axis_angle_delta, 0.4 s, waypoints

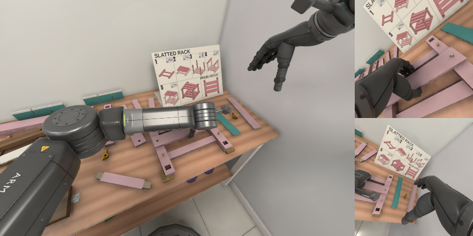R 467 -328 1088, 0 0 -100, 100 0 0, 96, tips 15 -12 123, 21 106 124, 4 106 125, -13 107 122, -28 104 102. L 509 -129 822, 2 -1 -100, -97 -24 -2, 48, tips 15 -15 124, 21 -79 125, 4 -78 125, -12 -78 121, -28 -75 110. Base. Camera 164 -18 1262, 69 -14 -71, -17 -99 3

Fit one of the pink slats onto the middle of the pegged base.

right position: 0.0 0.0 0.0
left position: 0.0 0.1 0.7; rotation: 0.85 0.45 0.27 0.1; gripper: 5.8; thumb: 0.0 0.5 0.0; index: 0.0 -0.4 0.0; middle: 0.0 -0.4 0.0; ring: 0.0 -0.5 0.0; little: 0.0 -0.9 0.0
base: 0.0 0.0 0.0
